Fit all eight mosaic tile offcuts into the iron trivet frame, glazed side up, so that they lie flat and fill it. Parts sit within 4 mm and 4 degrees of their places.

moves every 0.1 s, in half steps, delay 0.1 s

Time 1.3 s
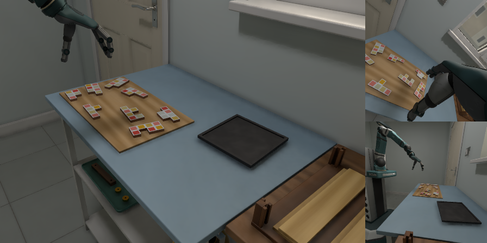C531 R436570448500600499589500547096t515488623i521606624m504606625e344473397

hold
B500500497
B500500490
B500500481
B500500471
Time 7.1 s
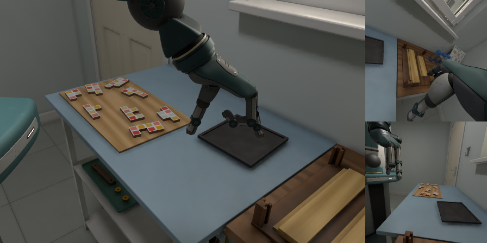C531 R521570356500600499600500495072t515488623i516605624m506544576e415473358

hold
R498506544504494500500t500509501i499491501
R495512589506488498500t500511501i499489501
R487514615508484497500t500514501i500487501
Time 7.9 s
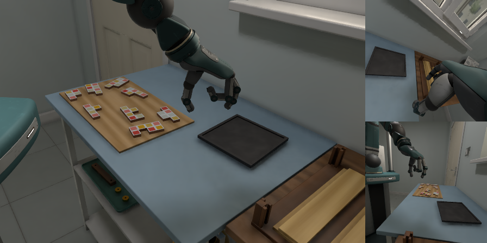C531 R515574388501600507600498510039t516508619i515582615m506544575e415473363

R450524630512482499500t500503494
R444524625512482501500t500503499i501496497m500500499
R436526622512482503500t499502496i500500499
R429528618512482503500
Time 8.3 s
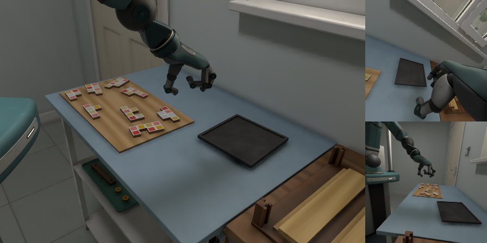C531 R503580417499599516597497524033t515513612i516579611m506544574e415474369

R423530615512482503500t500500498
R417530609512482503500
R410532604510482505500
R404532598510482505500
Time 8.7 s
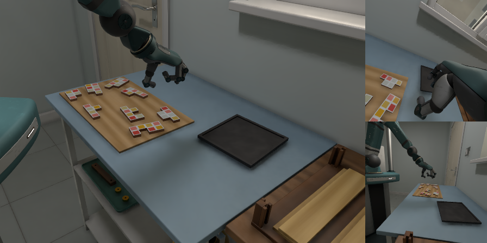C531 R486587440494597522593497537034t515513610i515580611m506544574e415475376

R401532592510482505500
R395534587510482505500
R390536581511482507500
R388538573511482507500
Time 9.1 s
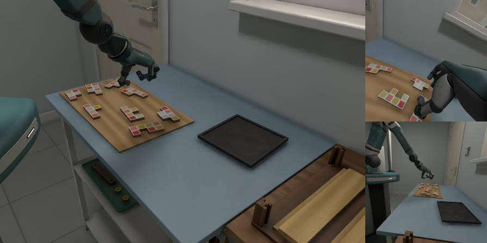C531 R467593455488595527588498548034t515513610i515580611m506544574e414476381

R383540566509482507500
R380540558509480507500
R380540552509482509500
R389536541507484509500
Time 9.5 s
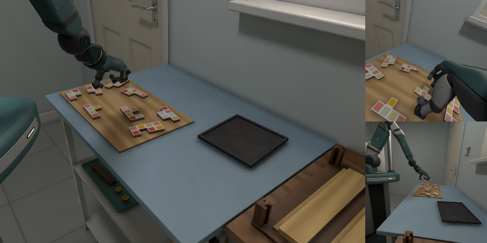C531 R443602468479593531580499559034t515513610i515580611m506544574e412478391

R410530529507486507500
R445518517
R478506506
R492500501
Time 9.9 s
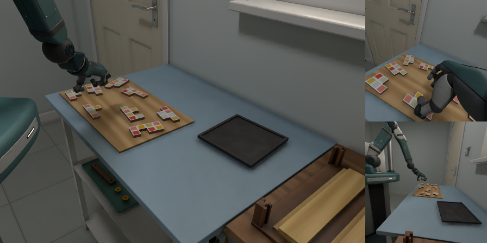C531 R428607473473591532576500565034t515513610i515580611m506544574e409481399

hold
hold
hold
R498536500506506505500
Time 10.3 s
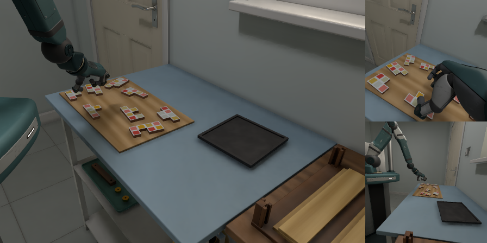C531 R427607473472591532576500565034t515513610i515580611m506544574e409481399

R494572502513512509500
R494580504513512511500
R496568502511510509500
R498538498508506505500
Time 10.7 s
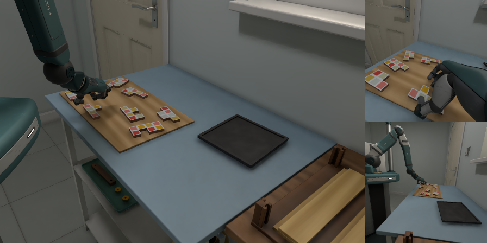C531 R426622474469585542581500559034t515513610i515581611m506544574e414493414

R500512498
R502502498500500500500
hold
hold
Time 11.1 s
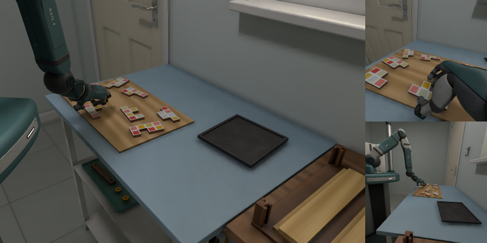C531 R426624474469585543582500558034t515513610i515581611m506544574e415495416

R500506502
R502512502
R502516502
R500518500
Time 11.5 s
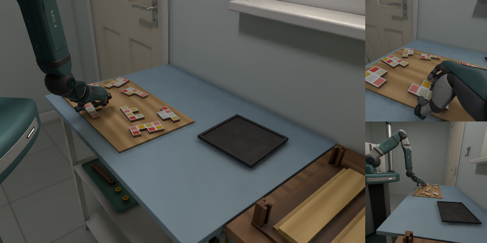C531 R426626475469585543582500558034t515513610i515581611m506544574e415497417

R500512500
hold
hold
hold
R500500498t501504497i501495497
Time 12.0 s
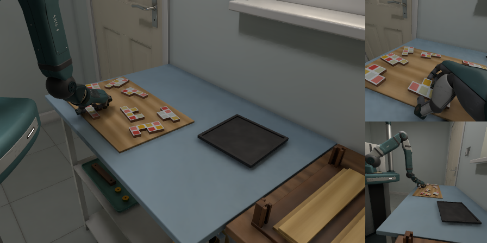C531 R426628475469585543582500558034t515513610i515581611m506544574e416498419

R500502496
Rt501504497
Rt499500500i500501500
Rt499502500i500499500m500500499
R500500500500498498500t500504500i501496499m500500497
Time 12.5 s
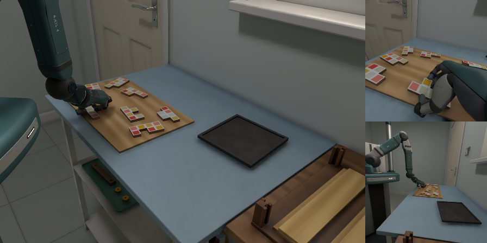C531 R426628474469585543582500558030t516516607i516578608m506544574e416498419

R498500500491490493500t500505500i500494499
R496498502481478486500m500500497
R496498502474468478500t501507498i501493498m500500497
R496498502472462474500m500500497
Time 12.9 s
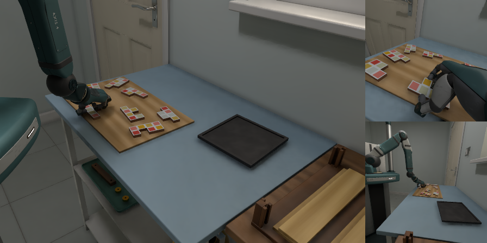C531 R426628474472591532575499567028t516517608i516577608m506544571e415496417

R496498500476458472500m500500497
R496498500480456472500m500500497
R494500500482456471500
R494500500484454471500m500500497
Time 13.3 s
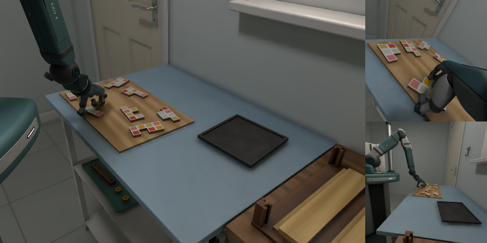C531 R426628473487599508549499587028t517518607i516576608m506544567e413493415

R494498498487454469500
R496498498491454469500
R496500498493454468500m500501498
R496500498495456468500
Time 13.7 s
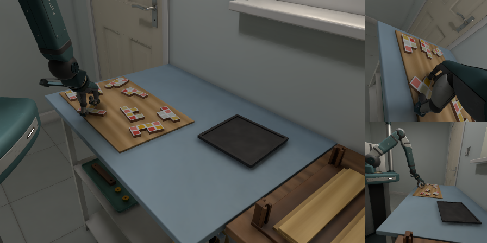C531 R426628473507600499520499598028t517518607i516576608m506544564e411493415

R496500496498460470500
R496500496500468476500
R498500498501482486500
hold
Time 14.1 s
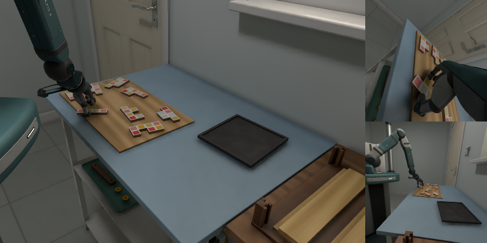C531 R426628472529596503489500599028t517518607i516576608m506545563e410493415

hold
R500500498500502502500t500505499i501495499
R500500498500504504500t500502500i500498500
Rt500499500i500501500
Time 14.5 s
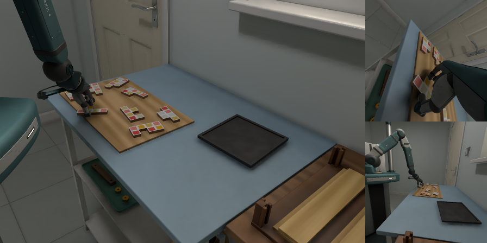C531 R425628472530595503489500599028t517518607i516577608m506545563e410493415

Rt500497501i500503501
Ri500502501
hold
Rt500503499i500495499m500499511
R500500498t500505498
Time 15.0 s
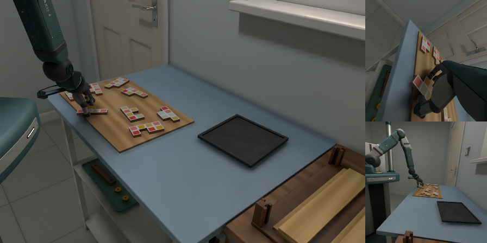C531 R425628472529596503490500599033t517515608i516579609m506545563e410493415

hold
Rt499501501i500499500m500500503
Rt499504500i501495499m500500498
R498496500t499508499i501491497m500500497
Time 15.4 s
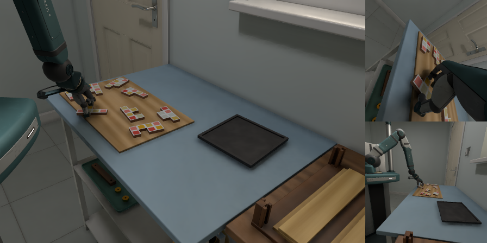C531 R425628472529596503490500599028t517517607i516577609m506544574e410493415

R502488498500502502500t500510498i501490497m500500497
R517474491500506500500t501512497i502488496m500500497
R539466481500510500500i502489496m500500497
R566466471500518500500m500500497
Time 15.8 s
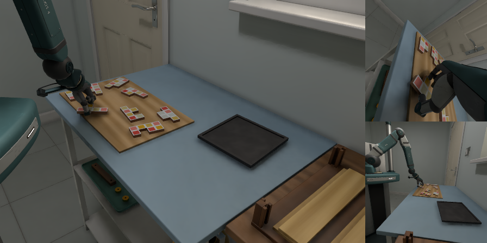C531 R428624471529596502493500600027t516518607i516576608m506544570e411489411

R587474461500524500500m500500497
R599480456500526500500t501512497m500500497
R603484453498526498500
R603490453498526498500m500500497
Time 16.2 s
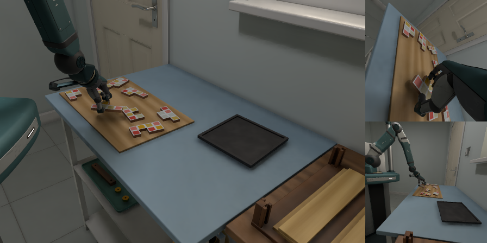C531 R446619463528596497510500599027t517518607i516576608m506544566e418486403

R605492453500526498500
R606494451500526498500
R606494451500526498500m500501499
R604496451500524498500
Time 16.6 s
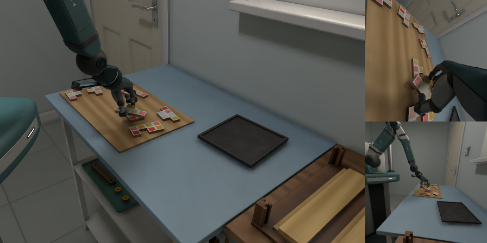C531 R465618454528596492527500596027t517518607i516576608m506544564e424486399

R606498449498524498500
R606500449498524498500
R604500449500522498500
R602500450500522498500
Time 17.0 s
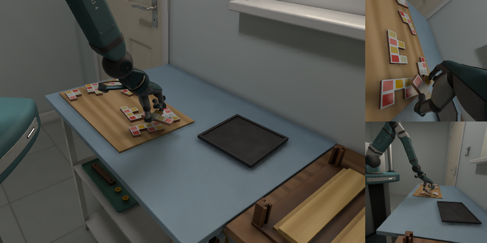C531 R490617443526596487546500589028t517518607i516576608m506545563e435489394

R604502449500520498500
R604504451500520498500
R602504450500518500500
R602506450498518500500
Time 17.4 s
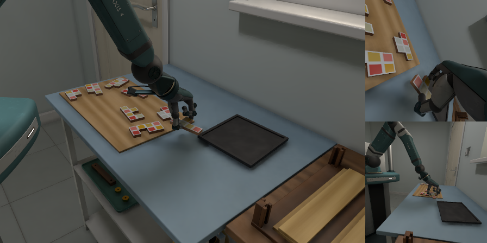C531 R512618434524596483559500581028t517518607i516576608m506545563e445494390

R602508451500516498500
R600512452500516498500
R596514452500514498500
R577518462500510498500
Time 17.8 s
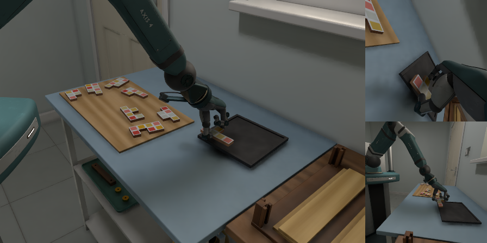C531 R533620424521595479569501573028t517518607i516576608m506545563e455502387

R552520474500508498500
R527512486
hold
hold
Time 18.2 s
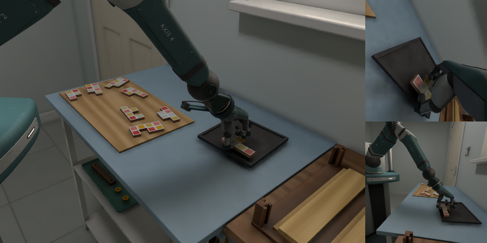C531 R543623419521595478572500569028t517518607i516576608m506545563e459506386

hold
R500502498
R500504496
R500506498
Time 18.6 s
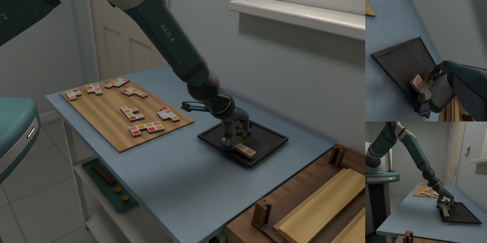C531 R543623419521595478572500569028t517518607i516576608m506545563e459506386

R500508500
R500510500
R500512498
R498510496498498498500
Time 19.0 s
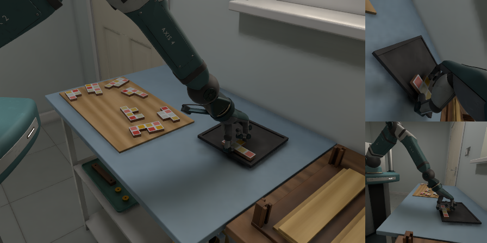C531 R543625419521595478572500569028t517518607i516576608m506545563e460507386

R498506494
hold
R500502498
hold
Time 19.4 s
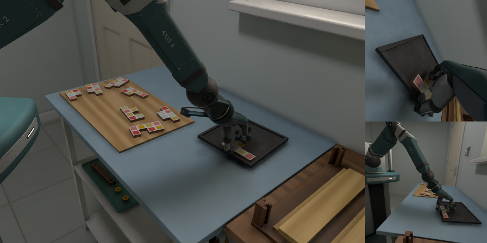C531 R543626418522595477571500570028t517518607i516577608m506545563e460508386

hold
Rt500506499i500494499
Rt500499500i500499500
Rt500498500i500502500
Rt500497501i500502501
R498502498
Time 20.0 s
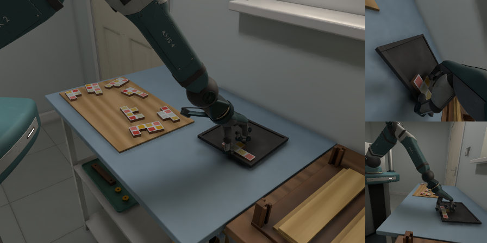C531 R543626418522595477571500570030t516517607i516579608m506545563e460508386

R496502496
R496502496t500498501
hold
R500500500t500498502
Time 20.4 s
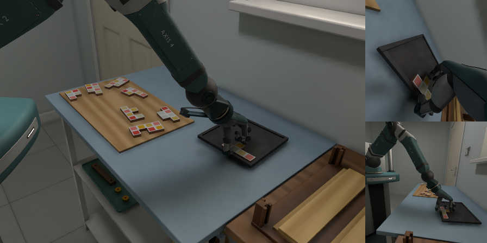C531 R542626417522595477571500570031t516516607i516580609m506545563e460508386

R500496500
R502488500
R502478502
R502478502m500499502
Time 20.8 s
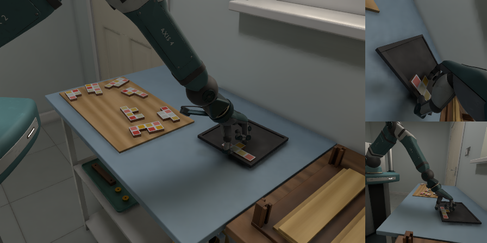C531 R543624418522595477571500570033t516515609i516579609m506545563e459506385

Rt500500499m500499506
R500498500m500498507
Ri500500499m500499507
Rm500500505
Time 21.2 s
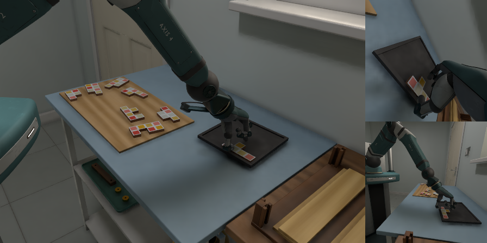C531 R543622418522595477571500570032t516515608i516579609m506543569e459505385

R491492509502502502500t499498502i499501502m500501504
R474476524506504505500
R453468542511506509500
R435474560515508513500
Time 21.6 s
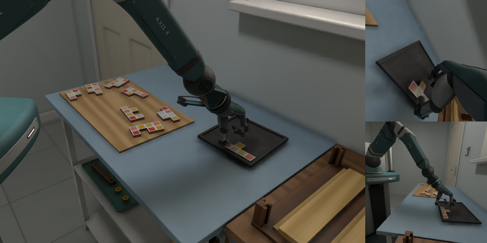C531 R539619421519596480573500569034t515513610i515580611m506544574e457503386

R424486572517510517500
R420492577517512517500
R418496577519512514500
R418500577519512514500
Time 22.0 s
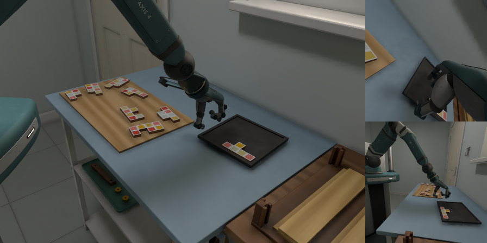C531 R519616439506600493579500561034t515513610i515580611m506544574e447497392

R418502579519512514500
R418508579519512514500
R418514577519512514500
R418518577521510512500
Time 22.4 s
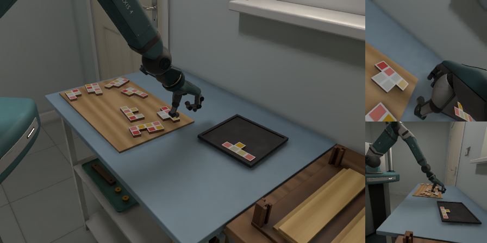C531 R501618455495600508584500554034t515513610i515580611m506544574e441495398

R429526564517508511500
R450530546513504507500
R470524529508502503500
R487512511
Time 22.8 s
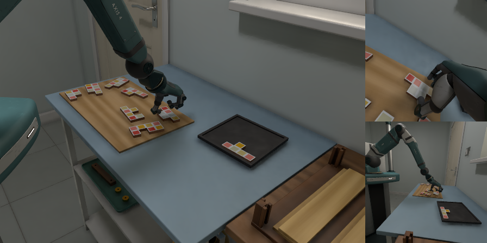C531 R490623466490598518586500550034t515513610i515580611m506544574e439498405

R494502504
hold
hold
R500506502
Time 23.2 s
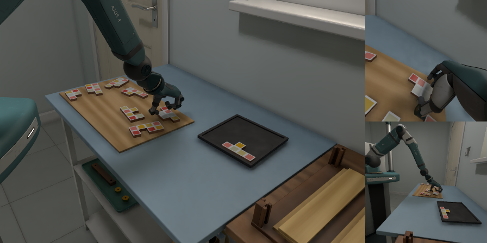C531 R489624466490598518586500550034t515513610i515580611m506544574e439499405

R500514502
R500518502
R500518500
R500512500
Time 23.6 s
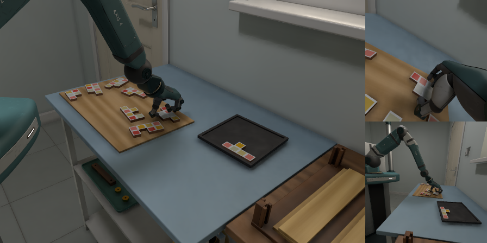C531 R489627467490598518586500551034t515513610i515580611m506544574e440501407

hold
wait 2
R500500496t501505496i501495496
R500502496
Ri501496497
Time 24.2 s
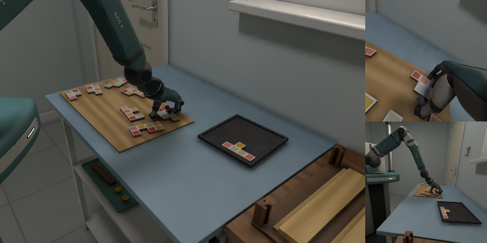C531 R489628467490598518586500551033t515514610i515579610m506544574e440501407

Rt499500500i500501500
Rt499501501i500499501m500500499
R500500498498498500500t500504501i501496500m500500497
R500500498490486495500i501494499
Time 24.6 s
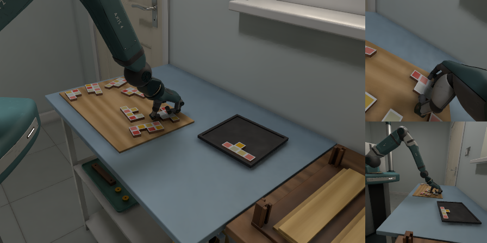C531 R489628466490598518586500551029t516516608i516578608m506544573e441502407

R500500500481472488500t500505499m500500497
R500500502476460482500t500506498i501494498m500500497
R500500500474454478500m500500497
R500500500476452474500m500500497
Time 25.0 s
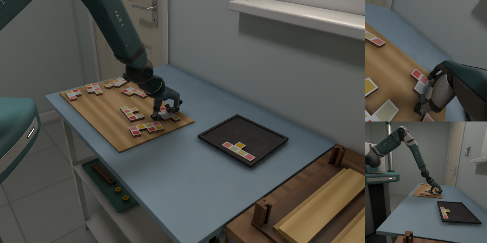C531 R490628466498600502572500570028t516518608i516576608m506544569e440501407

R500500500478450472500m500500497
R500500500479452468500
R500500500483452465500m500500497
R500502500485454463500
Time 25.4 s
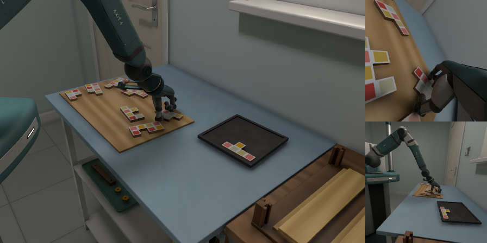C531 R491628465523597490541499591028t516518607i517576608m506544566e439501408

R498502498487456461500
R498502498490458457500m500501498
R500504498494462454500
R500504498496468456500
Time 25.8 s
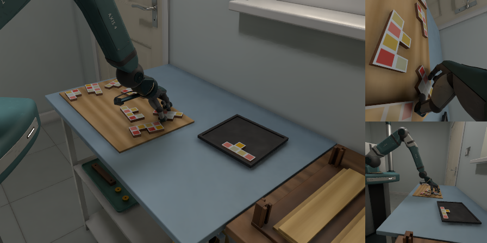C531 R492627465554584495509500600028t516518607i516576608m506545564e438503410

R500504498499476462500
R500502500500486478500
R500502500499496492500
hold
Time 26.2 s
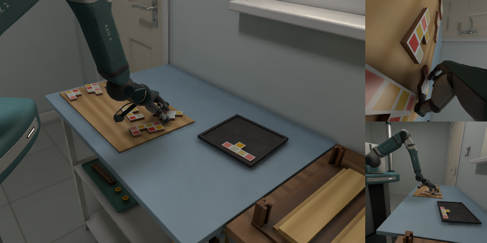C531 R493627466572569504495500600028t516518607i516576607m506545563e439505412

hold
R500504498t500502499i500497499
Rt500499500i500499500
R500502500t500498501i500502500
R500498500t499495503i499504503
R500484500i499504504
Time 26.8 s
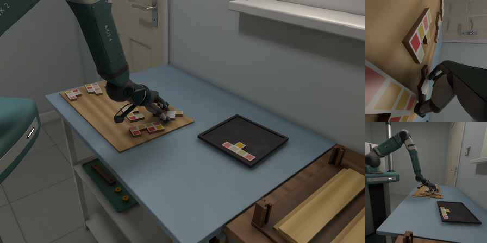C531 R493627466572569504494500600031t516516608i516578608m506545563e439505412

R500472500500502504500
R502476498501510516500i500500501m500499505
R502488498501520532500m500498507
R504494500504532546500m500498508
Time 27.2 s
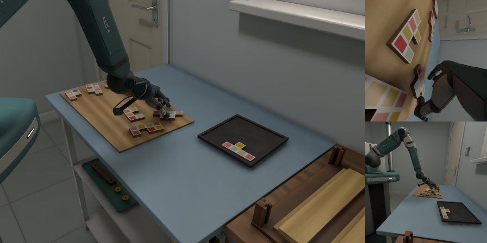C531 R492623465563578499502500600035t515513610i515581611m506544567e437500408

R504494502508544553500m500500506
R504494500513552555500m500501504
R504496498516558551500m500501503
R504498498522562546500
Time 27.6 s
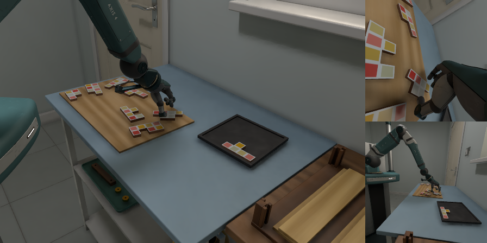C531 R492623465530595490534499594034t515513610i515580611m506544573e437498406

R504498498526564542500
R502500496529564536500
R502500494535566531500
R502500494538564527500
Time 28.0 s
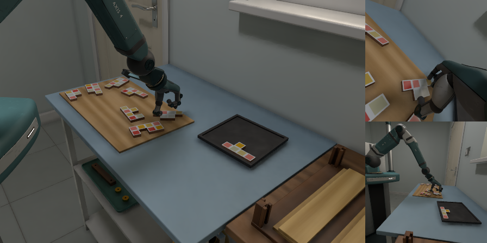C531 R491623465497600504575500567034t515513610i515580611m506544574e438498405

R499502492542562525500
R499504492548558520500
R499504492551552516500
R498506494547542510500
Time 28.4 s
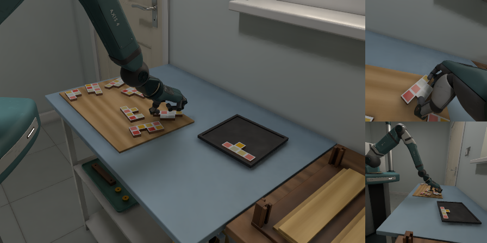C531 R491623465489591541596499526034t515513610i515580611m506544574e440498404

R498508494537528505500
R500514496520514502500
R500520500
R500520500
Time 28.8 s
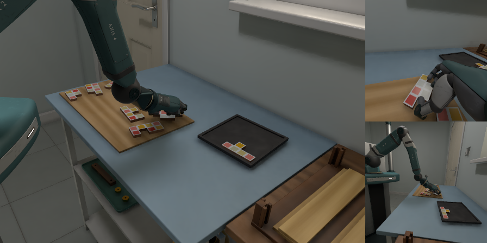C531 R491625465495579561600500508034t515513610i515580611m506544574e443503406

R500514500500500500500
R500510500
hold
hold
